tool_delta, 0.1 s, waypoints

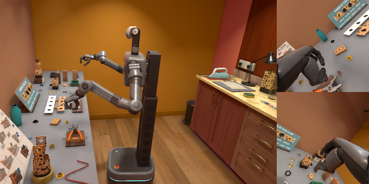R -519 500 2067, -58 82 3, -82 -58 6, 26, tips 16 25 124, 25 68 124, 6 68 124, -13 40 66. L -411 651 1296, -3 100 0, 99 3 12, 2, tips 18 -29 107, 24 -51 107, 6 -45 66, -13 -41 59. Base. Camera 809, 3 34 94, 100 -9 0

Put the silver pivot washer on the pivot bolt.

R499501500500500499499t500500500i500499500m500500500r500500499 L457525535500498478498t500495501i500501502m500501509r500501508 B500500499
